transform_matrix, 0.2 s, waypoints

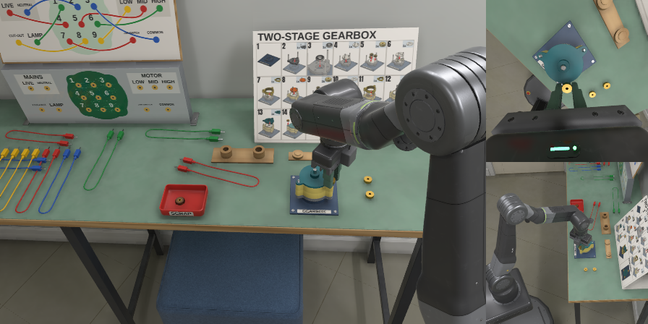R 525 12 89, 0 0 -100, 56 -83 0, 19. Base. Camera -88 352 861, 68 -15 -71, -29 -95 -8
matrix: 0.830 0.557 -0.001 0.525 0.557 -0.830 0.000 0.012 -0.001 0.000 -1.000 0.089; gripper: 0.019
base: 0.000 0.000 0.000

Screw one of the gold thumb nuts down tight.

matrix: 0.861 0.508 -0.002 0.525 0.508 -0.861 0.000 0.011 -0.001 -0.001 -1.000 0.089; gripper: 0.000
